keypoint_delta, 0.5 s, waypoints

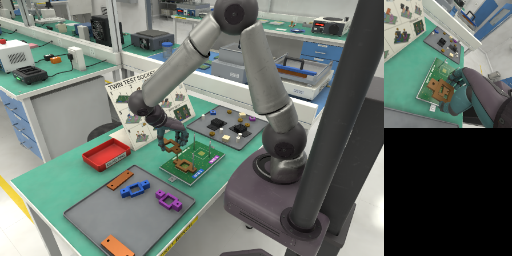R -70 540 757, 0 100 0, 72 0 69, 50, tips 15 15 124, 21 80 126, 4 80 125, -13 78 122, -28 77 110. Base. Camera 680, 1 53 85, 100 -1 0

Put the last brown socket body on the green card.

R621519605519501505485500494t500510499i500495500m500496500r500499500l500500500
